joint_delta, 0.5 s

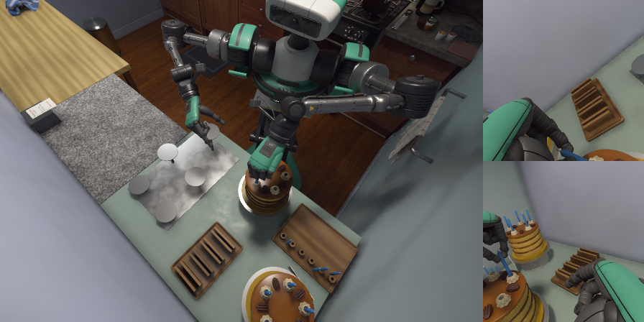R joints 103 101 -86 137 102 -39 57, 406 -193 277, 8 75 -65, 100 -8 3, 60, tips 15 -5 124, 15 98 125, 6 44 74, -10 40 66, -22 39 60. L joints 126 27 -101 100 82 -65 55, 522 -17 287, 9 4 -99, -92 38 -7, 0, tips 15 -37 124, 17 -54 126, 7 -45 63, -10 -43 56, -22 -42 51. Torso joints 276. Base. Camera 824 11 887, -48 -13 -87, -28 96 1

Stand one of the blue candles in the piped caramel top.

R500498500498499500500499t500500500m500500499r500500499l500500500 L488502492510483509513500t504475489i504526487m500500499r500500499l500500500 B500500500
